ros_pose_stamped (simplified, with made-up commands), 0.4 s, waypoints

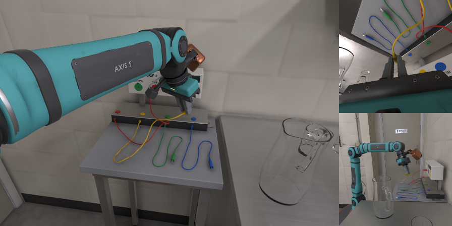R 745 -33 1072, 39 -12 -91, 25 97 -2, 11. Camera 228 -247 1374, 77 40 -50, 48 -88 3
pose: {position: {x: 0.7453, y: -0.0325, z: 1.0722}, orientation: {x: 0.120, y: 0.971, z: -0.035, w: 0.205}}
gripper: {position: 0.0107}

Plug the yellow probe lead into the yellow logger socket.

pose: {position: {x: 0.8393, y: -0.0079, z: 1.0720}, orientation: {x: -0.174, y: 0.962, z: 0.039, w: 0.208}}
gripper: {position: 0.0000}
